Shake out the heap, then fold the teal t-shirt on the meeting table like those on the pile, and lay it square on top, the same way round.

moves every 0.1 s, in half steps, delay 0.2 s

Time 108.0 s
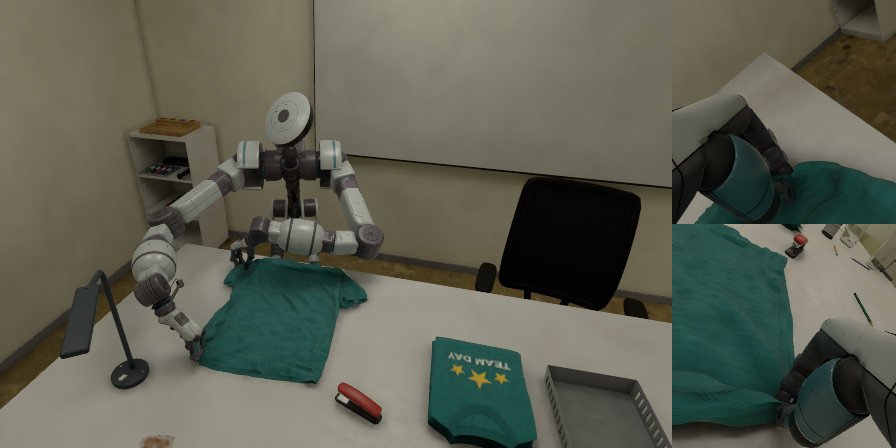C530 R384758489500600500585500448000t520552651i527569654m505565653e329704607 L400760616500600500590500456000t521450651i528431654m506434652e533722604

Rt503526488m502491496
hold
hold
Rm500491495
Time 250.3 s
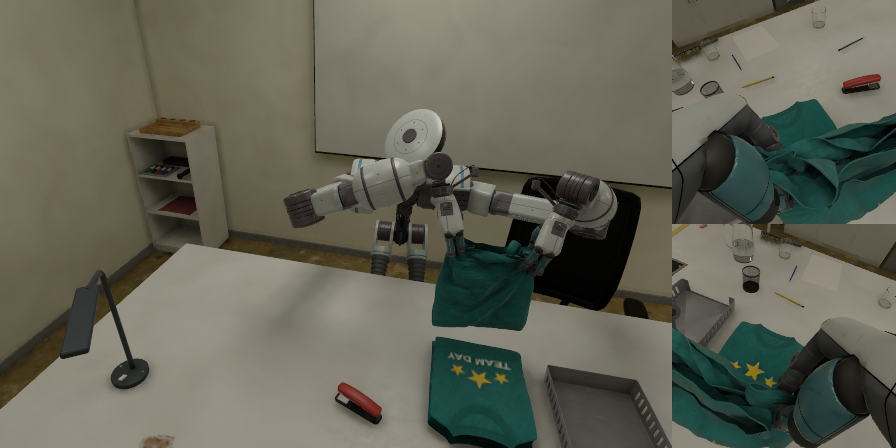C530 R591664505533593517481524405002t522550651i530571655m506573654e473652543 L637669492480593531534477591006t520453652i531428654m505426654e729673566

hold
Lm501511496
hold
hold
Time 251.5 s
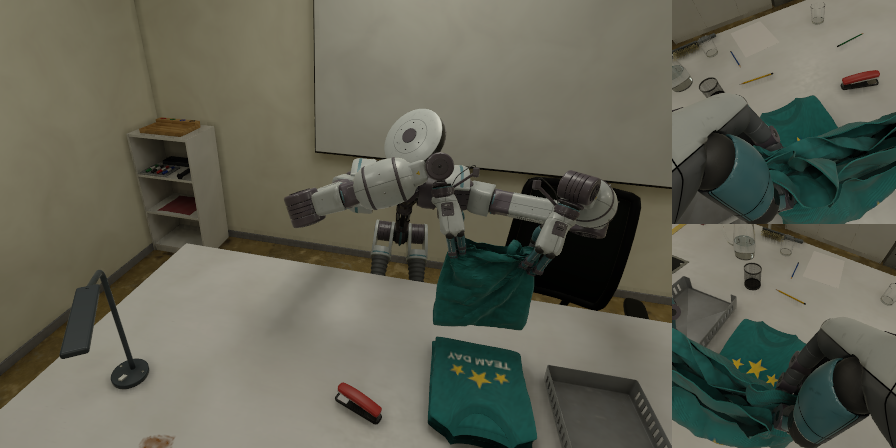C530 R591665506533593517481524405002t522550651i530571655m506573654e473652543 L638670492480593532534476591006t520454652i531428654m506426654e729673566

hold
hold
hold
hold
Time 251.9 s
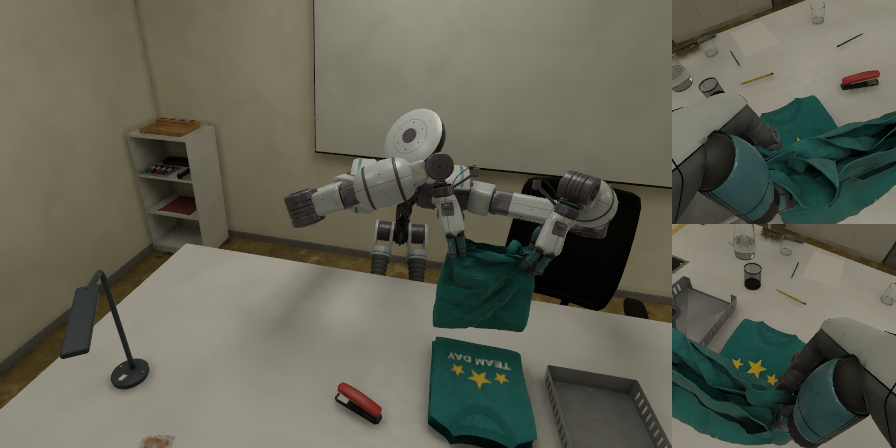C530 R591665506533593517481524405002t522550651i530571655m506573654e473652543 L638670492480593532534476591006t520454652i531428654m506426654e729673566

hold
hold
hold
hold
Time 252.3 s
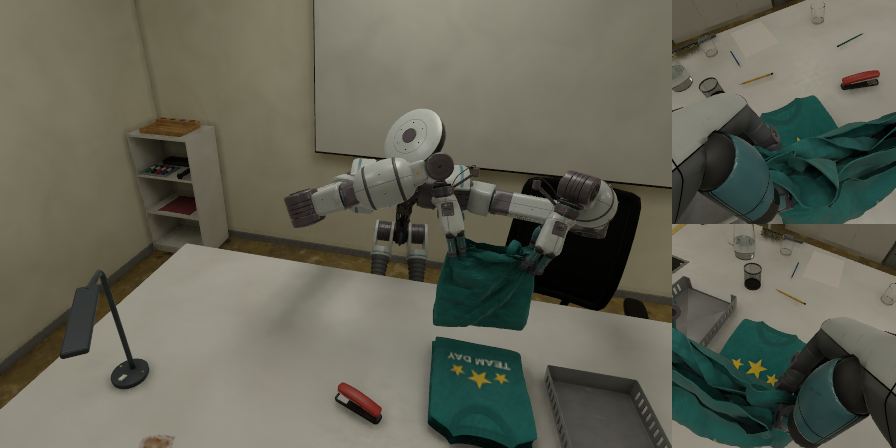C530 R591665506533593517481524405002t522550651i530571655m506573654e473652543 L638670492480593532534476591006t520454652i531428654m506426654e729673566

hold
hold
R502502505 L502504505
R504508512501502498500 L504508512
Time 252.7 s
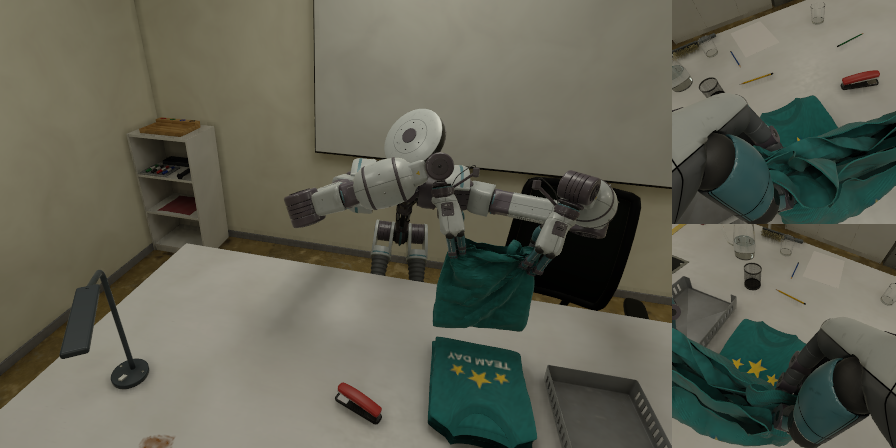C530 R591665506533593517481524405002t522550651i530571655m506573654e473652543 L638670492480593532534476591006t520454652i531428654m506426654e729673566

R508514520 L509514518500498500500
R509518522 L510518520
R508520520 L508520520500498500500
R507522517499502502500 L505522515
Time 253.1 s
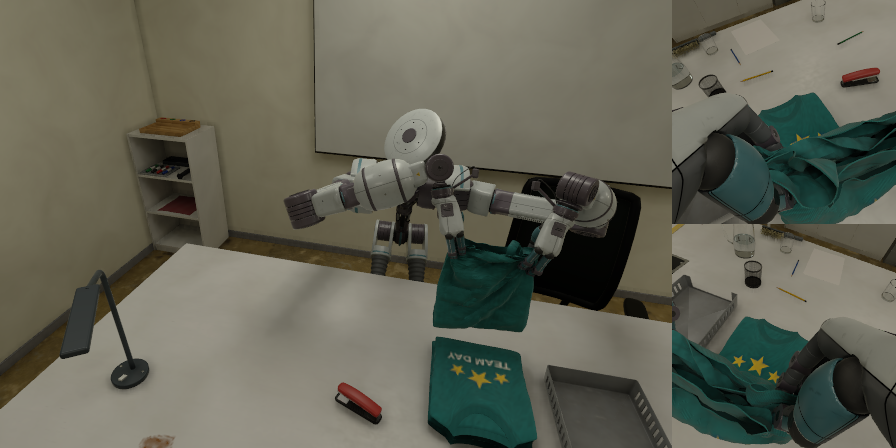C530 R592667508534592517481525405002t522550651i530571655m506573654e473653543 L639672495480593532533476591006t520454652i531428654m506426654e730674568

R502524511502502501500 L503524510502498501500
R502526505 L502526505
R500530500 L502530501503500499500
R500532500502500501500 L500532500503500499500
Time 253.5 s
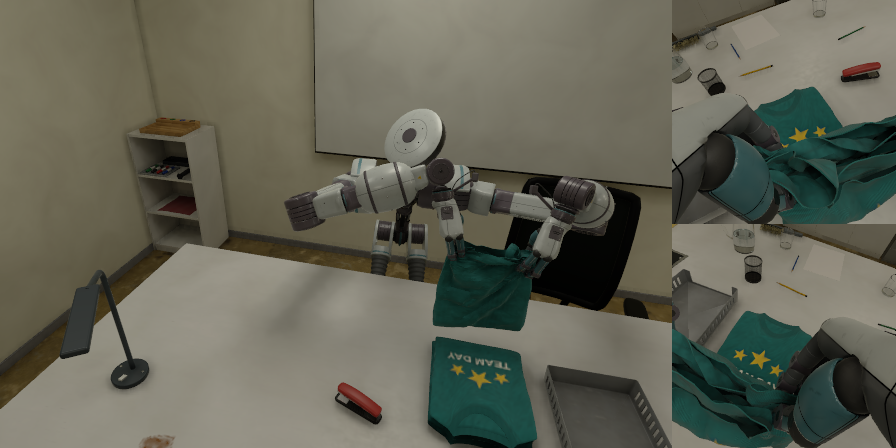C530 R594672512534592517480525405002t522550651i530571655m506573654e473654543 L640677498480593532532475591006t520454652i531428654m506426654e733675573

R500530500 L498530499503500499500
R500524500503500499500 L498522499
R499516496503500499500 L499516496503500499500
R497510490503500499500 L499510491
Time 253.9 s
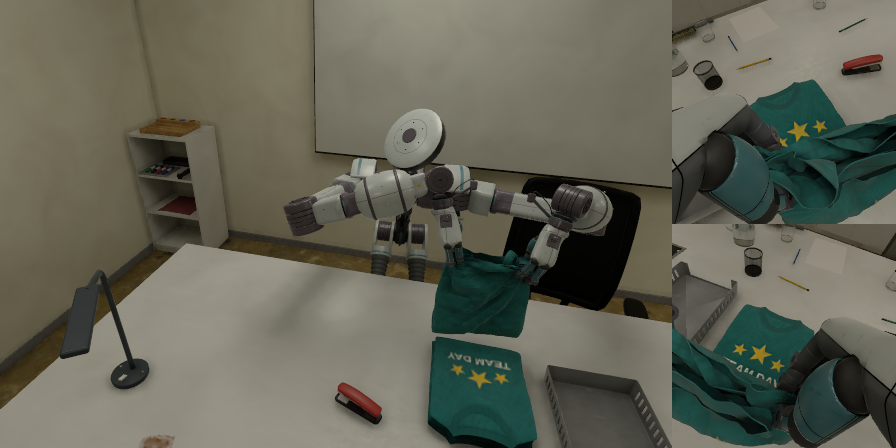C530 R594678512534592518480526406002t522550651i530571655m506573654e473658542 L640683498480592533532474591006t520454652i531428654m506426654e734677575

R495506483504500499500 L496506486504500499500
R495506479e497500501 L494504481
R492504474503500499500 L492504474503500499500
R491502471503500499500 L493504472503500497500
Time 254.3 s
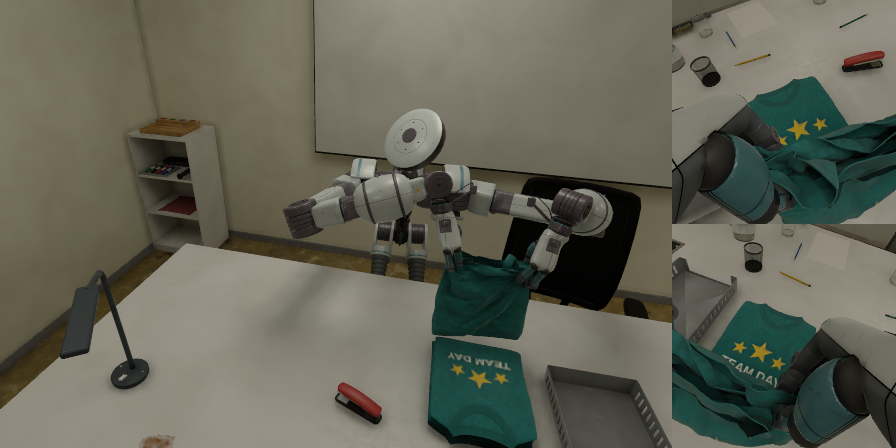C530 R593680509535591521480529406002t522550651i530571655m506573654e472661542 L639685495481591536532471590006t520454652i531429654m506426654e733677572

R490502467 L492504468
R492504463503500499500 L491502465503500499500e481496470
R492504463504500499500 L491502465503500499500
R490504462 L493502466503500499500
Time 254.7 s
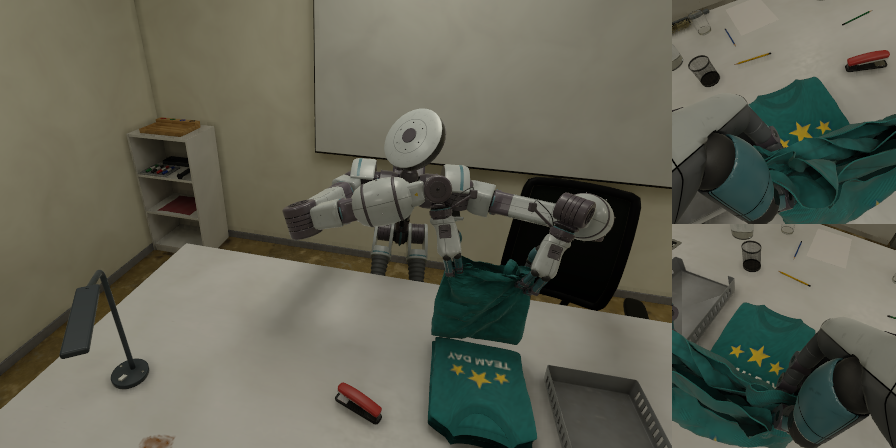C530 R591681503535591522480530407002t522550651i530571655m506573654e472662542 L638686490482591537531469590006t520454652i531429654m506426654e730678567

R491502465503500499500 L492504468503500499500
R491504465503502499500 L492504468503500499500
R492506469 L491506471503500499500
R491508471503500499500e500500500 L495506473503500499500
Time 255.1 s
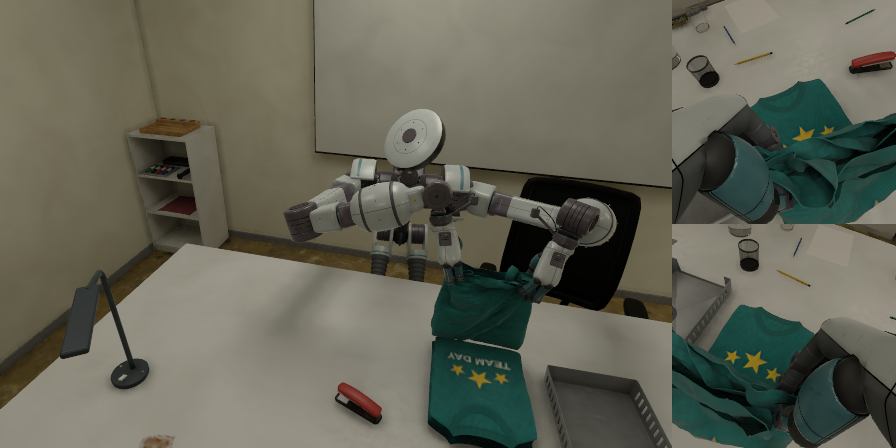C530 R590682495536590525480533408002t522550651i530571654m506573654e472664541 L636687483483590540531467589006t520454652i531429654m506426654e726678561

R492508474503500499500 L494508475503500499500
R494508475503500499500 L493508476503500499500
R494512475503500499500 L495512477503500499500
R494514475 L495514477503500499500
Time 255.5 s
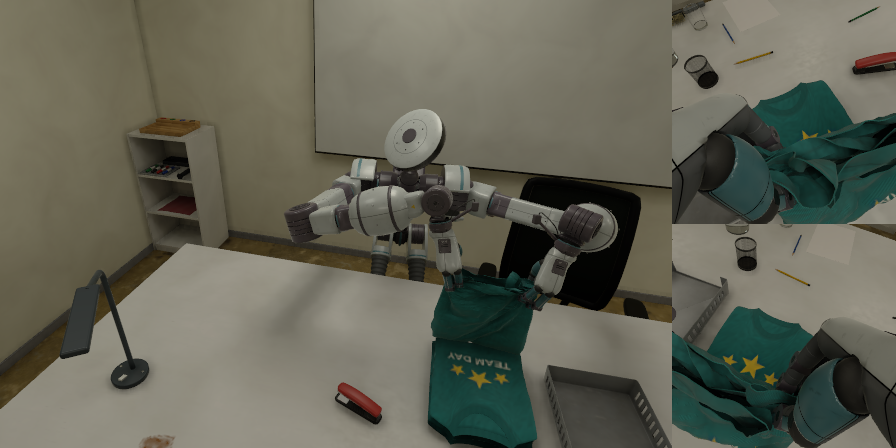C530 R588684489536589527480536409002t522550651i530571654m506573654e473665541 L635688477483589542531464588006t520454652i531429654m506426654e721679555

R494516475503502499500 L495514477503500499500
R494518475 L495514479503500499500
R493518476504500499500 L495516477503498499500
R495518477 L495518477503498499500
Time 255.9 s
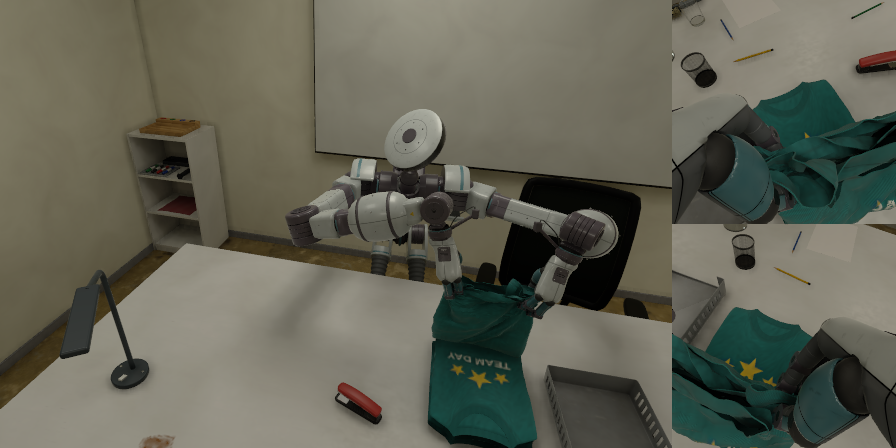C530 R587687484537588529480538409002t522550651i530571654m506573654e474667540 L634691472484588544531462587006t520454653i531429654m506426654e718680551

R495520477 L497518480503500499500e486498485
R495520477502500501500 L496518482503500499500e491498490
R496516482503500499500 L497514484503500499500
R498512489 L498510489
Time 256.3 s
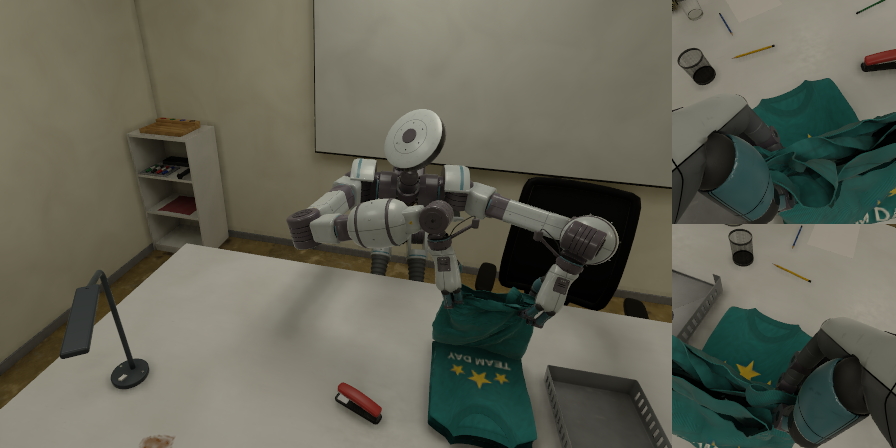C530 R586690479537588530481539410002t522550652i530571654m506573654e475669540 L633695468484588546530460587006t520454653i531429654m506426654e716680549

L498506493
R501502498
R500498500
hold
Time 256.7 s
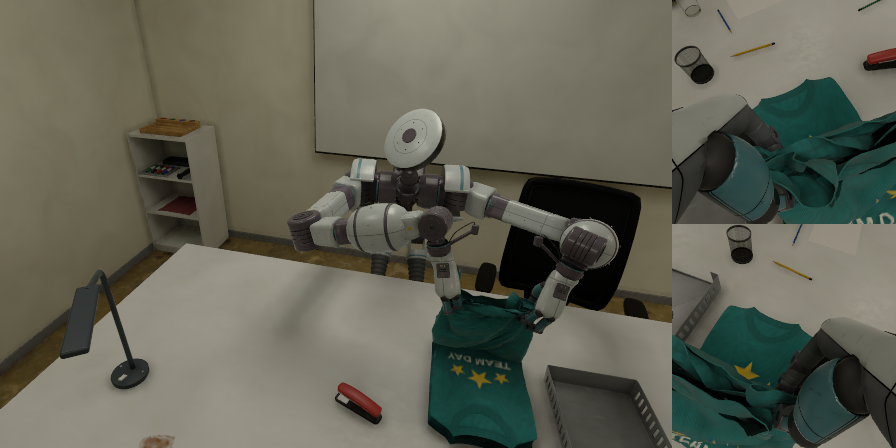C530 R586693477537587532481541411002t522550652i530571654m506573654e475671539 L633697466485587546530459586006t520454653i531429654m506426654e715680548

hold
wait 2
R500500500502500501500
hold
R501500498 L501500498
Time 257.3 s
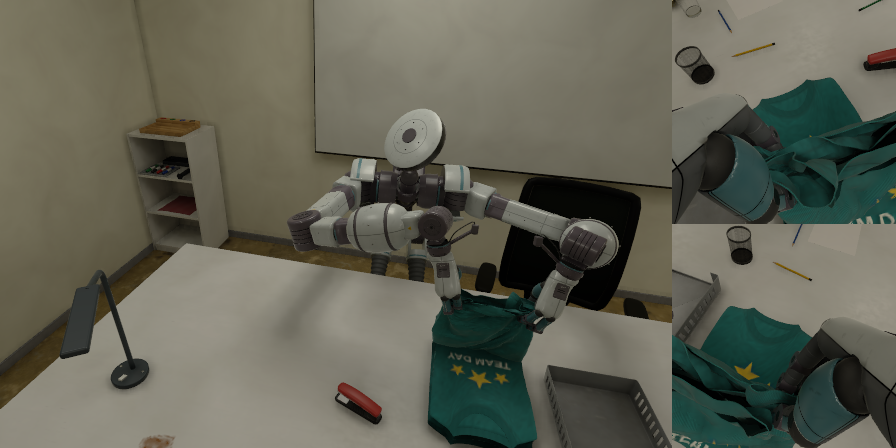C530 R586692477537587531481540411002t522550652i530571654m506573654e475671539 L633697466485587546530460586006t520454653i531429654m506426654e715680548

R498504493 L500504494
R497510484 L496508486503500499500
R493516476503500499500 L495514477504500499500
R494520470504500499500 L494518470504500499500
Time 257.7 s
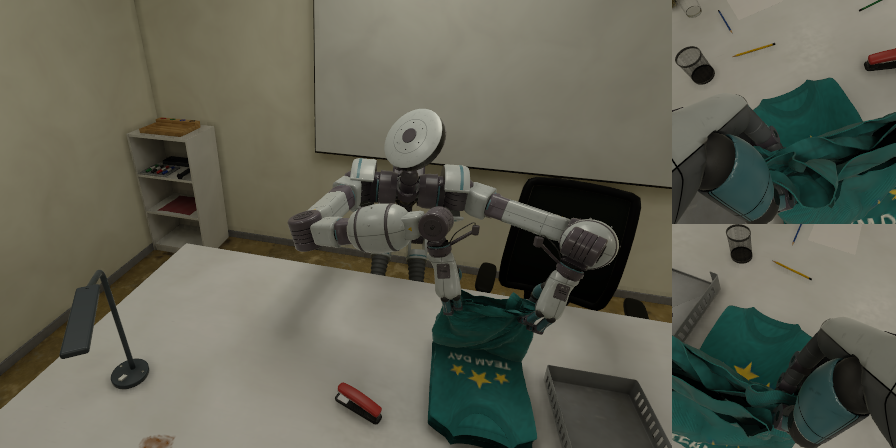C530 R586693476537587532481541411002t522550652i530571654m506573654e476671539 L633697465485587546530459586006t520454653i531429654m506426654e715680547

R494522470504500499500 L494522470503500497500
R494522470503500499500 L495520473503500497500
R493520472503500499500e508506496 L494520475503500499500
R493522472503500499500e508504496 L494520475503500499500
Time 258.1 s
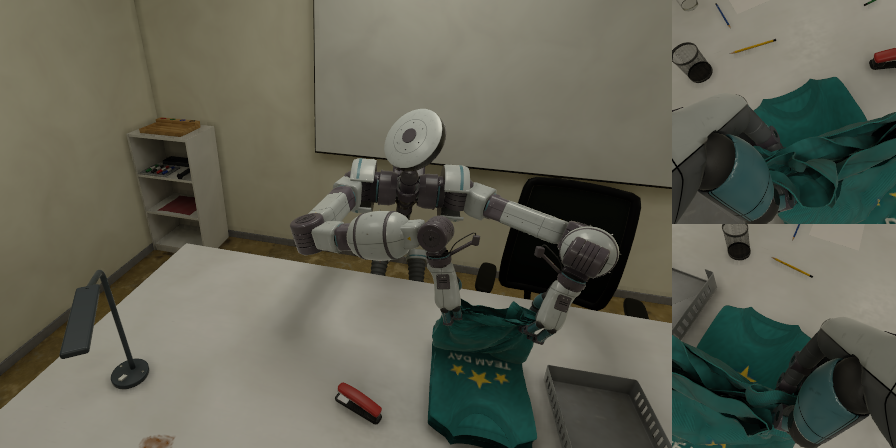C530 R585697471537586535481544412002t522550652i530571654m506573654e478673538 L631701460486586549529456585006t520454653i531429654m506426654e710681543

R495522473504500499500 L494520475503500499500
R495524473 L495520473503500499500
R495522473503502499500 L495522473503500499500
R492524474503502499500 L494522475503500499500
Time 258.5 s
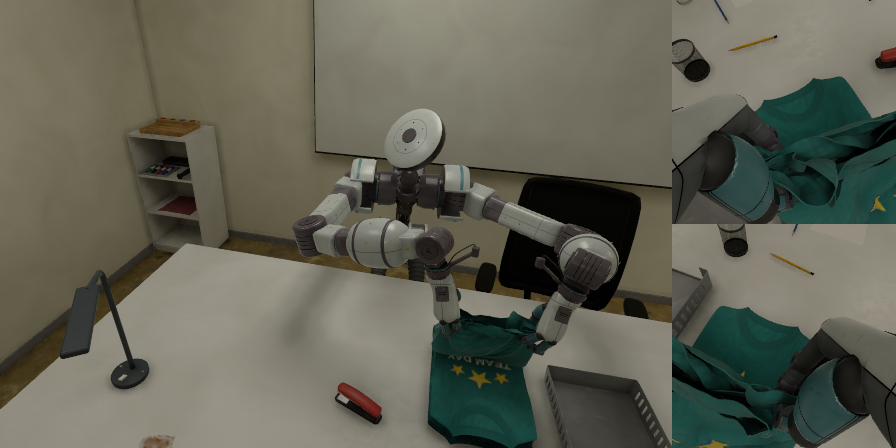C530 R583702465538585537482546413002t522550652i530571654m506573654e479675537 L630705454486585551529454584006t520454653i531429654m506426654e706682540

R492524474503500499500 L496520475503500499500
R494524475503500499500 L493520476503500497500
R496524475503500499500 L493522476503500497500
R496526475504500499500 L496524475503500499500e480496484
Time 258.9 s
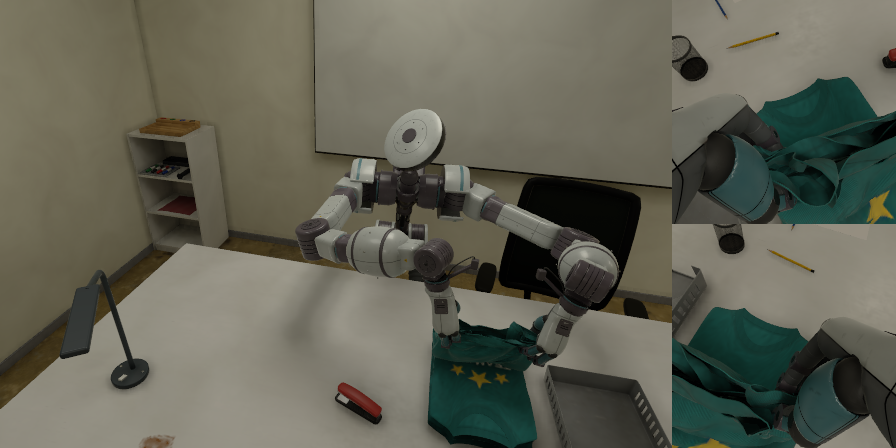C530 R582706459539583539482548414002t522550652i530571654m506573654e482677536 L629709449487584553529452583006t520454653i531429654m506427654e702684536

R493526476 L496524475503500499500e478498484
R493524476502500501500 L495522477503500499500
R493524476502500501500 L493524478503500499500
R496526475503500499500 L493524476503500499500
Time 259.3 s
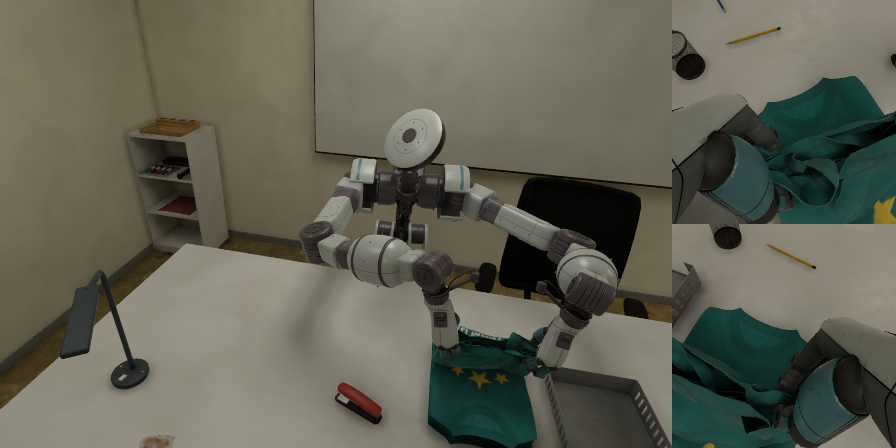C530 R581712454539582541482551416002t522550652i530571654m506573654e485680535 L628714444488583555528450582006t520454653i531429654m506427654e697684532

R494528475503500499500 L495524477503500499500
R493528476503502499500 L495524479503500499500
R495528479504502499500 L495524479503500499500
R497526480 L495522479503500499500
